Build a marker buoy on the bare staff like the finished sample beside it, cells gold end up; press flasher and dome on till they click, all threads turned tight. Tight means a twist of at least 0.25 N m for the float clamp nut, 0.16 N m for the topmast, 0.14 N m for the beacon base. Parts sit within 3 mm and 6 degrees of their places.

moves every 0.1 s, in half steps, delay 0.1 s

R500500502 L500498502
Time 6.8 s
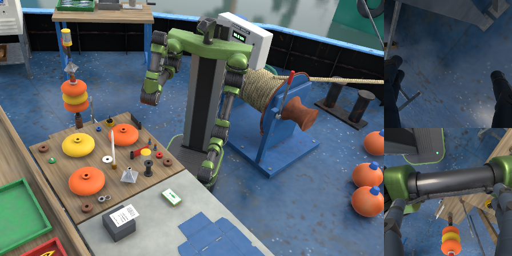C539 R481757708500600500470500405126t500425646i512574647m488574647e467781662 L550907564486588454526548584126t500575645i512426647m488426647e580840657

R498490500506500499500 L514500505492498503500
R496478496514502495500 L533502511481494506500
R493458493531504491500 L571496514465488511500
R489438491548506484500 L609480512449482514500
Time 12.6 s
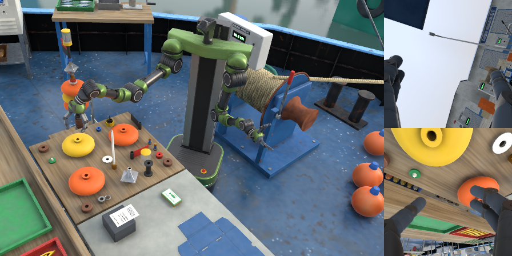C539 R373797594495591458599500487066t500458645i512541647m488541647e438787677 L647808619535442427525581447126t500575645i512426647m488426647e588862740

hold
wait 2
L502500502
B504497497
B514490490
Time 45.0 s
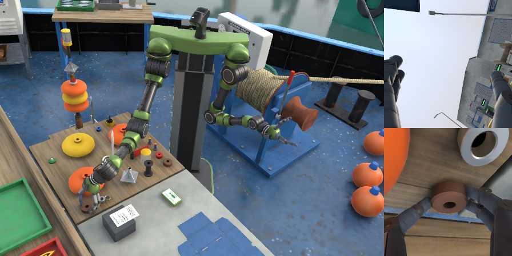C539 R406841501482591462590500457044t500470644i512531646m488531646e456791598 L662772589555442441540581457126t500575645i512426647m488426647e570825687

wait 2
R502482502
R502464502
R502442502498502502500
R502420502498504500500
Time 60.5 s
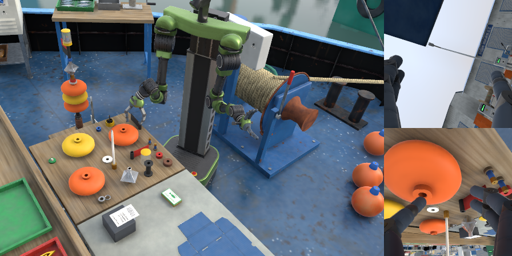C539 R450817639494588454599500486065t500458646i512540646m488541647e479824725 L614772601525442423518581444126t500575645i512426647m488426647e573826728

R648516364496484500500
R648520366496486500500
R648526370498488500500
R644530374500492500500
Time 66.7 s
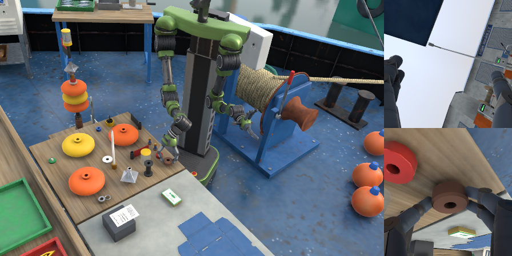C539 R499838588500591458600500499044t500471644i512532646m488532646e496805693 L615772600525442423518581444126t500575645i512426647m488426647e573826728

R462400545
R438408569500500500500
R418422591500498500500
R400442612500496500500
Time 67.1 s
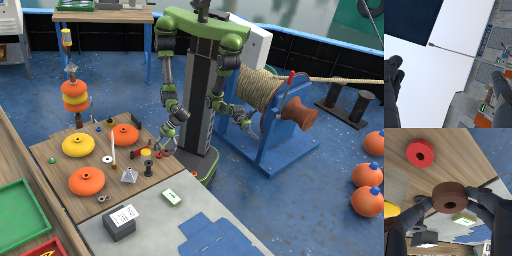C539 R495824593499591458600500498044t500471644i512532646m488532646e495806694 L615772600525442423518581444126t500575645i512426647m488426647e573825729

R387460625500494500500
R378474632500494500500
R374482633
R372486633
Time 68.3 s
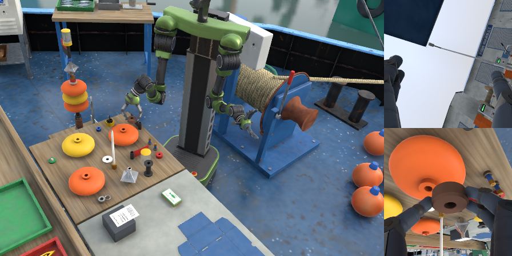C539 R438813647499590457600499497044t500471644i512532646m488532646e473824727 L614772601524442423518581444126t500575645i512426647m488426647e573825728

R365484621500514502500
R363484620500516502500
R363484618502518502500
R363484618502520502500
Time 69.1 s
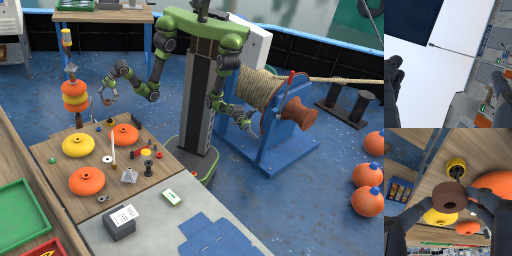C539 R392809685491591458597499477044t500471644i512532646m488532646e457824737 L614772601524441423518581444126t500575645i512426647m488426647e573826728

R379502622502536502500
R394510615502534502500
R409514604502532502500
R426516588500526502500
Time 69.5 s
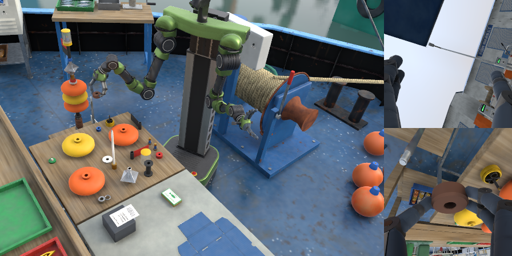C539 R375809701485591461592499462044t500471644i512532646m488532646e452823740 L614772601524441423518581444126t500575645i512426647m488426647e573826728

R444514569500522500500t500534486m500468489
R466510545
R484502525
hold
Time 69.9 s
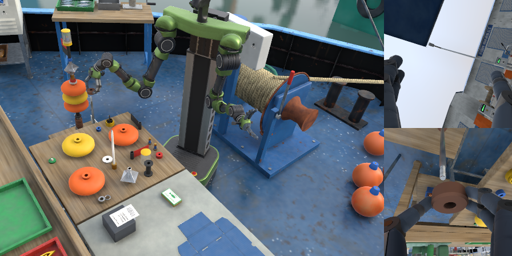C539 R364812713480591463587499450044t500471644i512532646m488532646e449822743 L614772601524441423518581444126t500575645i512426647m488426647e573826728

hold
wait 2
R502496502500500502500
R502498502
R502506500
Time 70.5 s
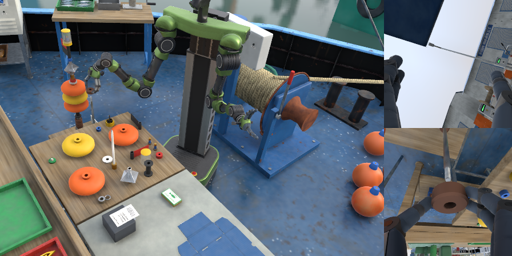C539 R364812713479591463586499450044t500471644i512532646m488532646e449822743 L614772601524441423518581444126t500575645i512426647m488426647e573826728

R504514500
R504522500498500500500
R504526502
R502528502
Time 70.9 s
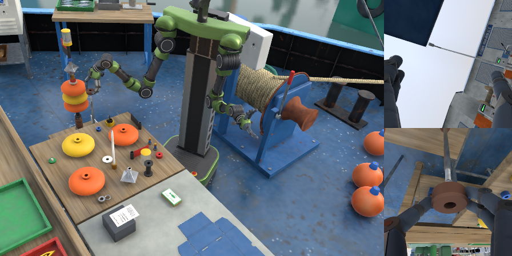C539 R364815713479590463586500450044t500471644i512532646m488532646e451823744 L614772601524441423518581444126t500575645i512426647m488426647e573826728

R502528502
R502530500
R504532500
R504536500
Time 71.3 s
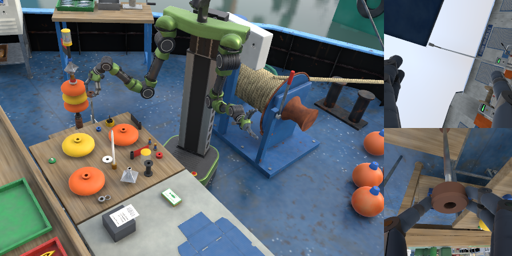C539 R364819713479590463586499450044t500471644i512532646m488532646e454824745 L614772601524441423518581444126t500575645i512426647m488426647e573826728

R504542502
R504548502
R502554502
R502564500
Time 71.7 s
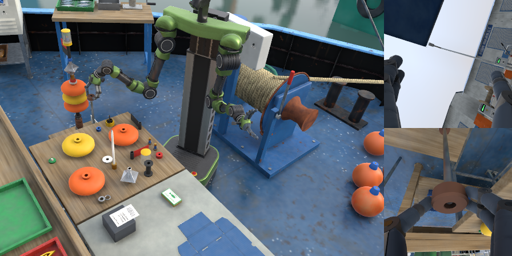C539 R364826713479590463586499450044t500471644i512532646m488532646e458825746 L614772601524442423518581444126t500575645i512426647m488426647e573826728

R502578500
R502600500
R504618502
R504630502
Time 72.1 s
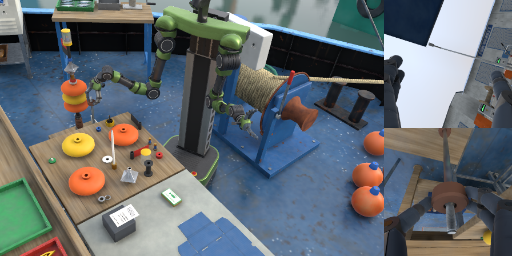C539 R364840713479590463586499450044t500471644i512532646m488532646e466827749 L614772601524442423518581444126t500575645i512426647m488426647e573826728

R504636502
R504640502
R504642502t500533487i500470490
R504640502
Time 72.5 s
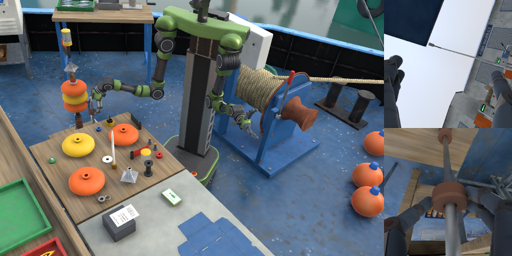C539 R364859713479590463586499450044t500471644i512532646m488532646e471828750 L614772601524442423518581444126t500575645i512426647m488426647e573826728

R504640502
R504640502
R504642502
R504640502
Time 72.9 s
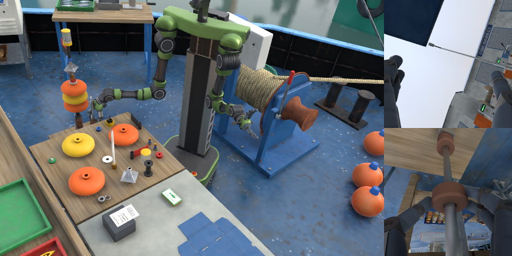C539 R364881713479590463586499450044t500470644i512531646m488532646e473828751 L614772601524442423518581444126t500575645i512426647m488426647e573826728

R504638502
R504630502
R504620500
R504600500
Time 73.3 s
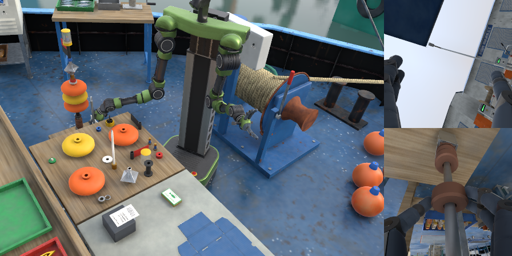C539 R364905713479590462586499450044t500470644i512531646m488532646e468828749 L614772601524442423518581444126t500575645i512426647m488426647e573826728

R504578500
R502554502
R504538502
hold
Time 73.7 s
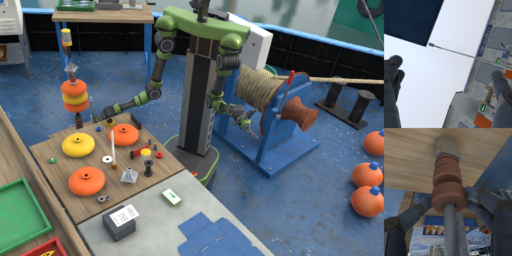C539 R364917713479590462586499450044t500470644i512531646m488532646e464827748 L614772601524441423518581444126t500575645i512426647m488426647e573826728

hold
hold
R502498502
hold
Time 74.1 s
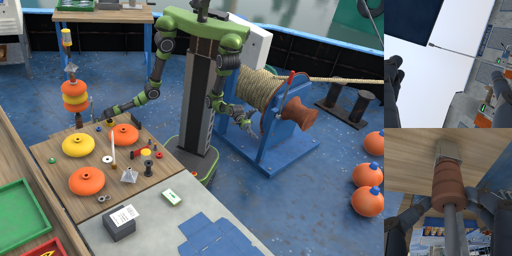C539 R364919713479590462586499450044t500470645i512531646m488532646e463827748 L614772601524441423518581444126t500575645i512426647m488426647e573826728

hold
R502498502t500526491i500477493m500476492
Rt500509498i500492498m500491498
Rt500499500i500501500m500501500
Rt500498500i500502500m500502500
Rt500498500i500503500m500503500
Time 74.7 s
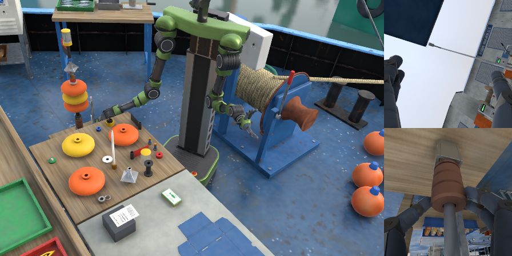C539 R364920713479590462586499450048t500468645i512532646m488533647e463827748 L614772601524442423518581444126t500575645i512426647m488426647e573826728

Rt500497500i500504500m500504500
Rt500491500i500508500m500508500
Rm500506500
hold
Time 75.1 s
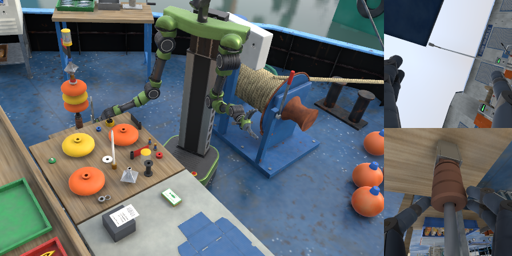C539 R364920713479590463586499450055t500464645i512536646m488537647e463827748 L614772601524442423518581444126t500575645i512426647m488426647e573826728

hold
R502496502
R505488508
R511480515t500500501
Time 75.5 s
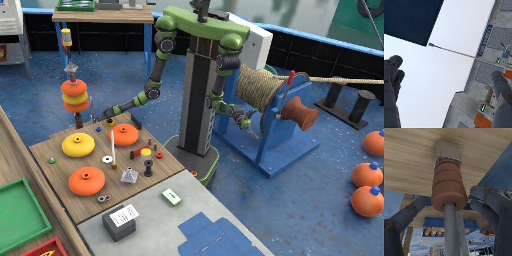C539 R364919713479590463586499450065t500458645i512541646m488540647e463827748 L614772601524442423518581444126t500575645i512426647m488426647e573826728

R514472521
R516468523
R514466525
R516466525
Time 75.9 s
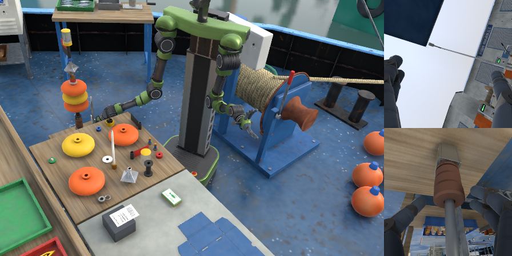C539 R366916716479590463586499449066t500458646i512541646m488540647e467827749 L614772601525442423518581444126t500575645i512426647m488426647e573826728

R514466525
R516464525t500504500i500496501m500496500
R516458527t500505500i500495501m500495500
R519448530i500495500m500495500
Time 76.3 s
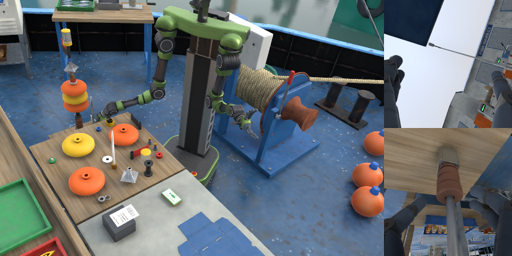C539 R368910721479590463586499450060t500461646i512538647m488538647e474828752 L614772601525442423518581444126t500575645i512426647m488426647e573826728

R517424530t500505500i500495500m500495500
R517400530500502500500t500505499i500496499
R516370527t500517496i500487498m500488498
R516348525t500506499i500495499m500495499
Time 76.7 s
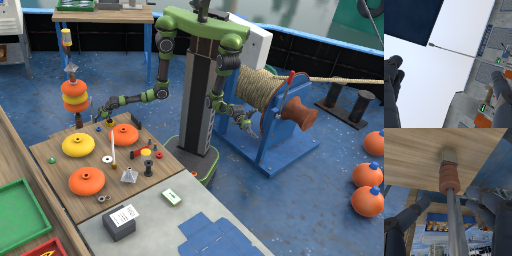C539 R370899725479590463586499449051t500466645i512534646m488534647e479829753 L614772601525441423518581444126t500575645i512426647m488426647e573826728

R514334523t500497501i500501501m500501501
R512328519t500492502m500505501
R510328519i500504501
R511328517
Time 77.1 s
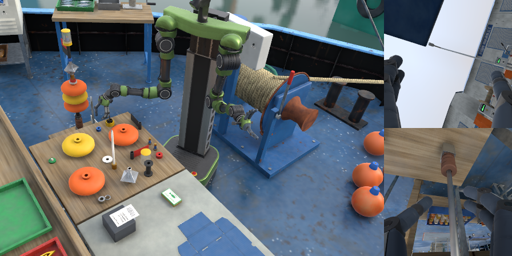C539 R372874728478590463586500449048t500467645i512532647m488532647e484828754 L614772601525441423518581444126t500575645i512426647m488426647e573826728

R509326517
R511326517
R511326515
R511326515
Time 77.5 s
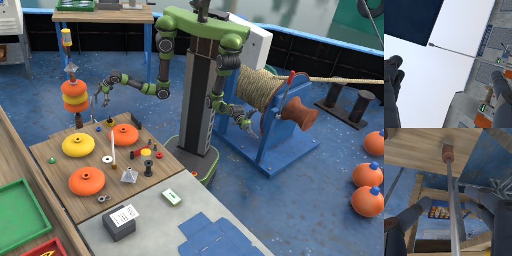C539 R374844731478590463586500449049t500466646i512533647m488533647e479829753 L614772601525441423518581444126t500575645i512426647m488426647e573826728

R509330513502498498500
R509334513
R507348511
R505366508
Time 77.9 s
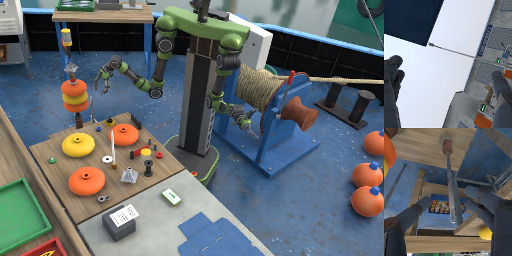C539 R374822733478591464586500449049t500466646i512533647m488533647e469828752 L614772601525441423518581444126t500575645i512426647m488426647e573826728

R503390506
R501412506
R502442504
hold
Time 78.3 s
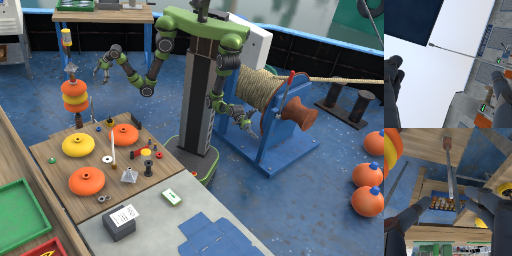C539 R375804734479591464586500449049t500466646i512533647m488533647e451824750 L614772601524441423518581444126t500575645i512426647m488426647e573826728

R502486502
hold
hold
hold
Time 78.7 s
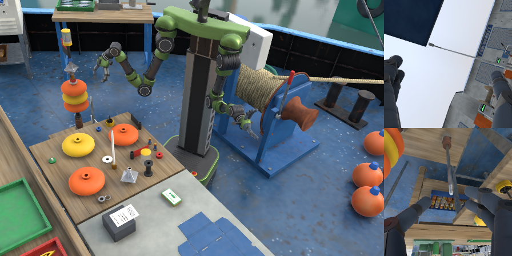C539 R375802734479591464586500449049t500466646i512533647m488533647e449823750 L614772601524442423518581444126t500575645i512426647m488426647e573826728

hold
B503503502
B507508505
B513514508
R505496494500500502500 B519519511
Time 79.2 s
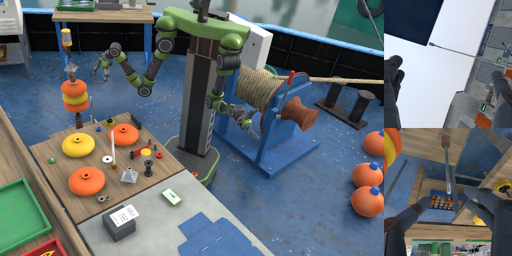C539 R376803729480591463587499450049t500466646i512533647m488533647e451823745 L617771599525441423519581444126t500575645i512426647m488426647e575826725

B525525515
B529530518
B533535521
B537539523
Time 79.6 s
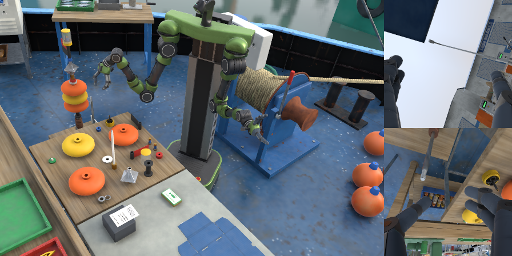C539 R382802708481591462589500454049t500466646i512533647m488533647e455823731 L629772588529441424521581445126t500575645i512426647m488426647e580826715

B541543526
B544547528
B546550530
B548552531
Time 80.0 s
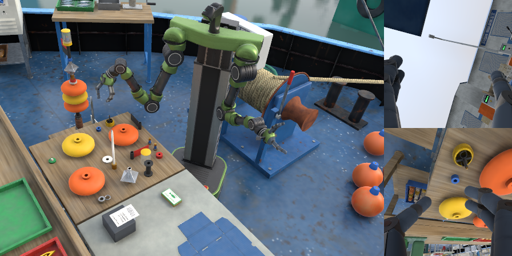C539 R395802673484590461592500461049t500466646i512533647m488533647e466823703 L650772572534441427525581447126t500575645i512426647m488426647e591826696

B549553532
B550554532
B551554532
B551554532
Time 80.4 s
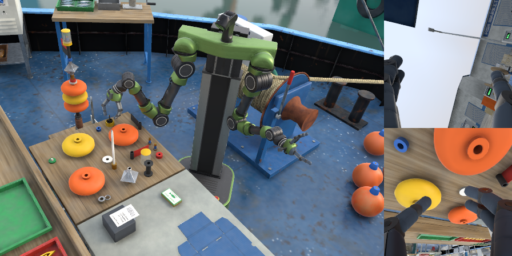C539 R414802631487591459595500470049t500466646i512533647m488533647e482823668 L678772555541442430530581450126t500575645i512426647m488426647e607826673

B550553532
B548552531
B546549529
B543546527
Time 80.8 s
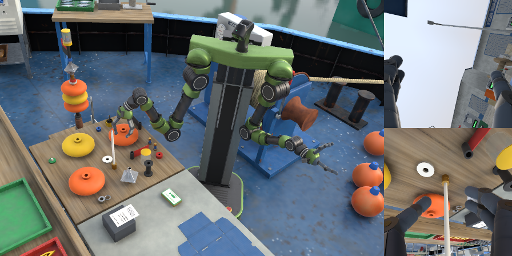C539 R437802592491591459598500479049t500466646i512533647m488533647e501823635 L706772540547442434534581453126t500575645i512426647m488426647e625826652

B540543526
R500500504 B536539524
B532534521
B528529517
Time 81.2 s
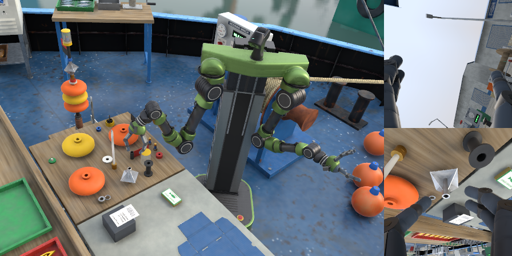C539 R458802563494591458599500486049t500466646i512533647m488533647e519823609 L730772531552442438538581455126t500575645i512426647m488426647e642825635

B524524514
B518519511
B513513508
B507507505
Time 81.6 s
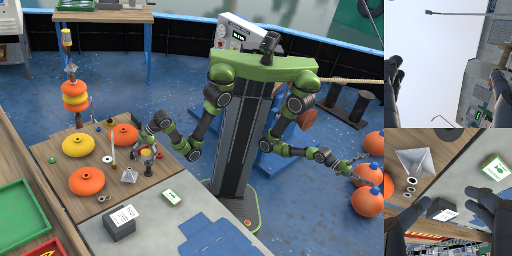C539 R471802547496591458599500490049t500466646i512533647m488533647e532823593 L744772526555442440539581457126t500575645i512426647m488426647e653825625

hold
hold
hold
hold
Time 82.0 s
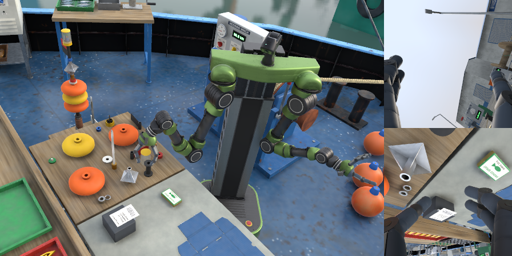C539 R471802546496590458600500490049t500466646i512533647m488533647e533823593 L745772526555441440540581457126t500575645i512426647m488426647e654825625

hold
hold
hold
hold
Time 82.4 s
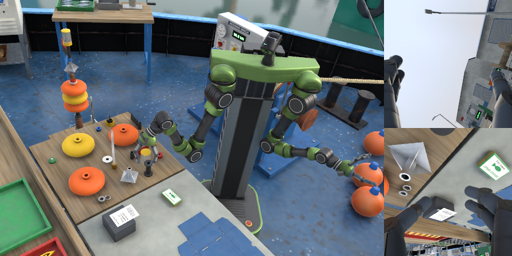C539 R472802546496591458600500490049t500466646i512533647m488533647e533823592 L745772526555442440540581457126t500575645i512426647m488426647e654826625

R478504494500514500500
R455512484500530500500
R430522470500548500500
R415530460500560500500
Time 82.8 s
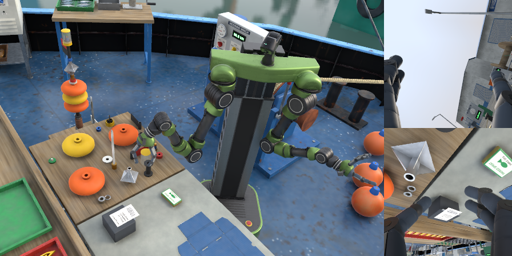C539 R466804544491591458598499479049t500466646i512533647m488533647e531822591 L745772526555441440540581457126t500575645i512426647m488426647e654826625

R408536454500568500500
R404542447500572502500
R406548446500574502500
R407552442500576502500
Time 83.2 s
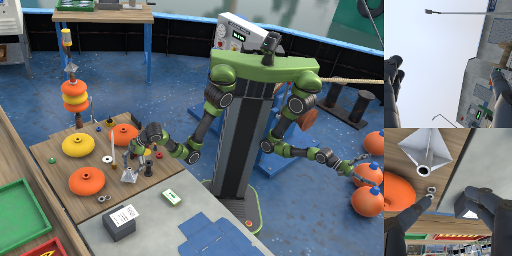C539 R453809537479591463586499449050t500466646i512533647m488533647e529820586 L745772526555442440540581457126t500575645i512426647m488426647e654826625

R409556440500576502500
R411560438500576502500
R417560439502574502500
R427558439502570500500
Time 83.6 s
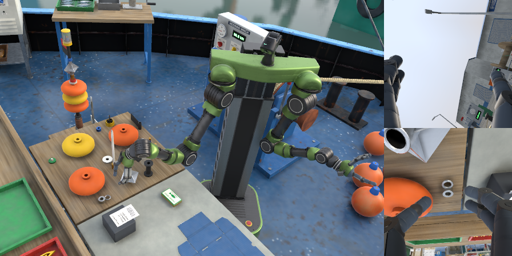C539 R437820526465591476555499417050t500466646i512533647m488533647e521813574 L745772526555442440540581457126t500575645i512426647m488426647e654826625

R441548445500564500500
R454538450500556502500
R467528459500546502500
R479520466500536502500
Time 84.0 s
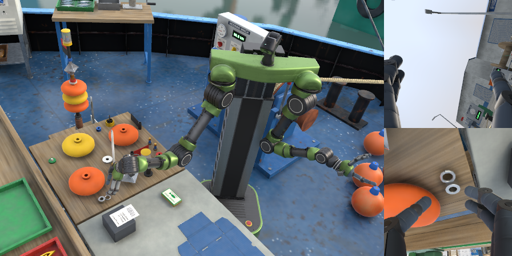C539 R429827519460591487529500404050t500466646i512533647m488533647e516806566 L745772526555441440540581457126t500575645i512426647m488426647e654825625

R488512479500524502500
R495504490
hold
hold
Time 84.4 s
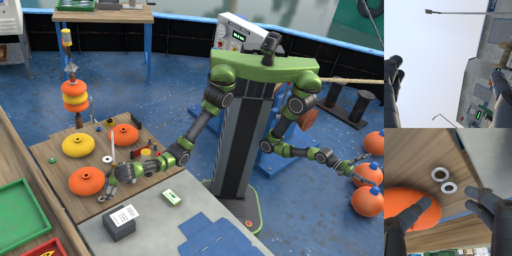C539 R427829515458590493517500401050t500466646i512533647m488533647e512800561 L745772526555441440540581457126t500575645i512426647m488426647e654825625

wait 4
R504498500
hold
hold
R498510500
R492522499
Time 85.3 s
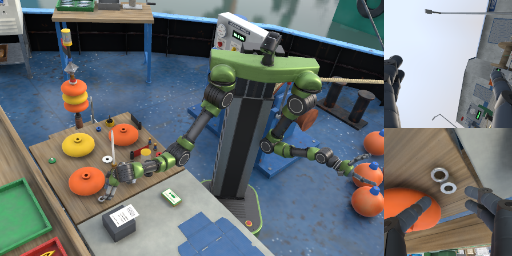C539 R427829515458590493516500401050t500466646i512533647m488533647e512800561 L745772526555441440540581457126t500575645i512426647m488426647e654825625

R488534499500500498500
R484538499
R484538501
R484536499
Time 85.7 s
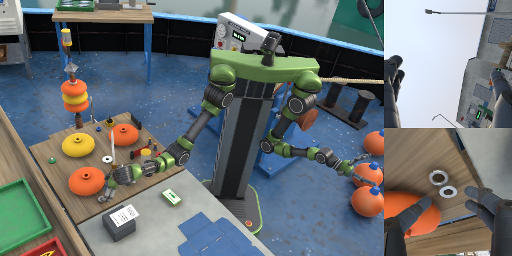C539 R425834515459591493516500401050t500466646i512533647m488533647e511799561 L745772526555441440540581457126t500575645i512426647m488426647e654825625

R488530499
R490526499
R492520501
R494516501
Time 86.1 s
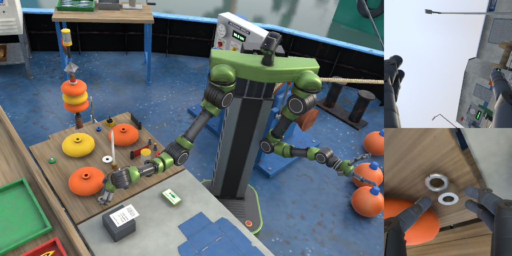C539 R423839514459591493516500401050t500466646i512533647m488533647e510798560 L745772526555441440540581457126t500575645i512426647m488426647e654825625

R496510502
hold
hold
Rt500504500i500496500m500496500
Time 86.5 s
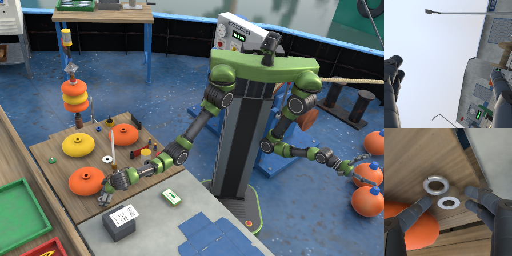C539 R422841514459591493516500401050t500466646i512533647m488533647e510798560 L745772526555441440540581457126t500575645i512426647m488426647e654825625

Rt500505500i500495500m500495500
Rt500505500i500495500m500495500
Rt500505500i500495500m500495500
Rt500505500i500495500m500495500
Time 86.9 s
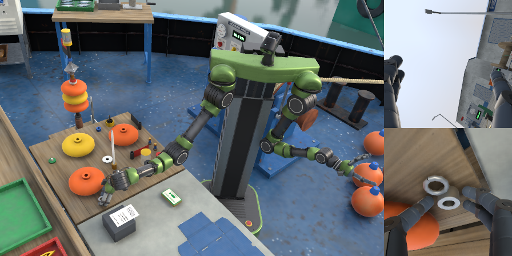C539 R422841514459591493516500401040t500471646i512528647m488528647e510798560 L745772526555441440540581457126t500575645i512426647m488426647e654825625

Rt500505500i500495500m500495500
Rt500505500i500495500m500495500
Rt500505500i500495500m500495500
Rt500505500i500495500m500495500
